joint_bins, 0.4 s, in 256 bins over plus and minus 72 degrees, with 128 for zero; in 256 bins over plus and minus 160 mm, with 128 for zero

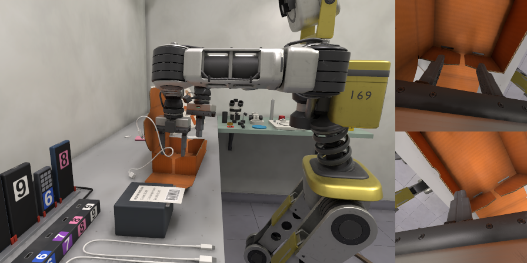R joints 77 53 -83 113 85 -81 -16, 404 -175 109, 2 17 -99, 97 -24 -3, 0. L joints 91 12 -104 86 91 -76 -11, 445 5 84, 1 0 -100, -100 -9 -1, 61. Torso joints 387. Base. Camera 140 786 354, 26 -94 -23, -96 -28 2

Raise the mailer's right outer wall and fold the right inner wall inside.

121 150 134 108 153 141 123 0 128 128 128 128 128 128 128 143 128 128 128 128
